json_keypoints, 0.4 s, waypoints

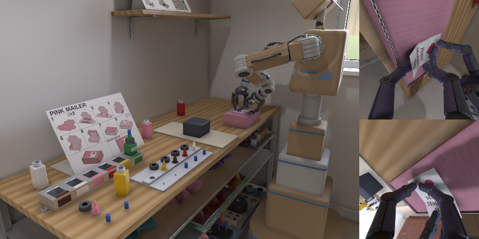R 425 9 87, 9 42 -90, -66 -65 -37, 3, tips 0 -13 146, 0 7 144. L 349 8 101, 55 -44 -71, 78 -4 62, 18, tips 0 15 146, 0 -19 147. Base. Camera -154 1665 578, 50 -81 -31, -85 -52 -1
{"right": {"points": [414.2, -41.4, 195.4, 433.2, 16.8, 91.5, 417.8, 1.6, 82.8], "thumb": [0.0, -13.1, 146.3], "index": [0.0, 6.8, 143.9]}, "left": {"points": [283.3, 60.5, 186.9, 363.7, 7.4, 112.9, 334.3, 8.9, 89.4], "thumb": [0.0, 15.3, 145.9], "index": [0.0, -19.0, 147.1]}, "base": [0.0, 0.0, 0.000]}

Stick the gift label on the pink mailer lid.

{"right": {"points": [415.7, -40.1, 186.9, 442.0, 25.6, 86.9, 409.7, -6.7, 69.2], "thumb": [0.0, -13.3, 146.3], "index": [0.0, 32.6, 152.0]}, "left": {"points": [267.5, 62.4, 189.5, 347.8, 8.5, 115.6, 315.9, 10.4, 90.7], "thumb": [0.0, 16.5, 145.9], "index": [0.0, -21.7, 146.7]}, "base": [0.3, -0.2, 0.001]}
